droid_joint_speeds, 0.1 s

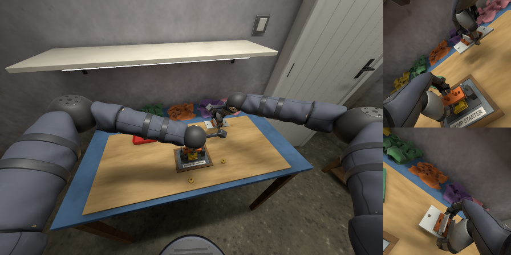R joints 93 38 -102 90 62 -54 54, 649 -156 110, 1 0 -100, 99 17 1, 53, tips 15 13 125, 23 80 125, 6 81 125, -10 43 56, -22 41 51. L joints 95 12 -108 108 53 -84 112, 501 -18 87, 1 -1 -100, -99 -17 -1, 22, tips 14 -27 124, 23 -65 125, 6 -65 125, -10 -43 56, -22 -41 51. Torso joints 650. Base. Head -2 43. Camera 133 -3 566, 73 -2 -69, -3 -100 0

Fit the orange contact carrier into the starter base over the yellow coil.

[0.00, 0.01, 0.00, 0.01, 0.00, 0.00, 0.00, 0.61, 0.000, 0.000, 0.000, 0.000, 0.000, 0.000, 0.000, 0.000, 0.000, 0.000, 0.000, 0.000, 0.000, 0.000, 0.000, -0.08, -0.02, -0.05, -0.02, -0.09, 0.02, 0.04, 0.92, 0.000, 0.000, 0.000, 0.000, 0.000, 0.000, 0.000, 0.000, 0.000, 0.000, 0.000, 0.000, 0.000, 0.000, 0.000, 0.000, 0.000, 0.000, 0.00, 0.00, 0.00]
